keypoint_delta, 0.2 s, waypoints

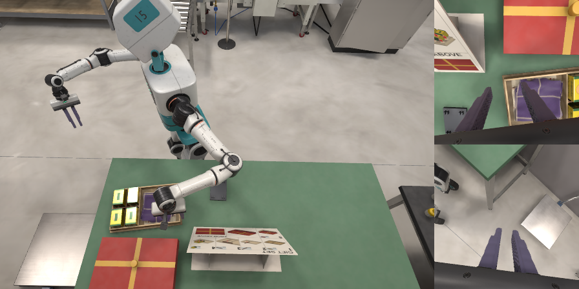R -771 1060 795, 10 93 -34, -83 -11 -54, 22. L -171 1054 278, 1 100 0, -99 1 -14, 61. Base. Camera 2017, 2 84 53, 100 -2 0

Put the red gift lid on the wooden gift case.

R500500499500500501500500501 L501500500500500500500501500 B500500460
